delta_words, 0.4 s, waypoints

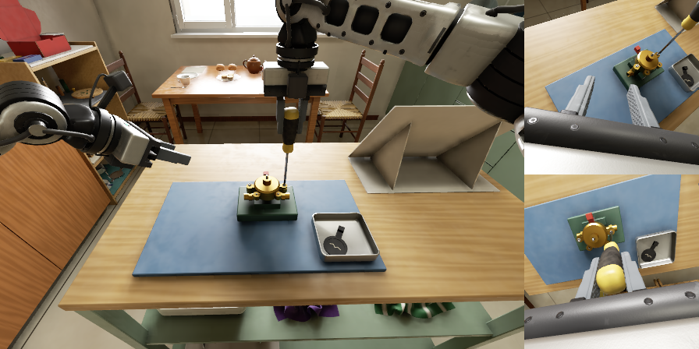R 58 216 409, 0 100 0, 100 0 3, 29. L -178 252 363, 49 67 55, 75 0 -66, 48. Base. Head -6 40. Camera 478, 0 65 76, 100 0 0

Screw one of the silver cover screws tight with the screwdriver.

R left 1 up 1 ccw 55 close 10 L right 0 B500500500 E500500
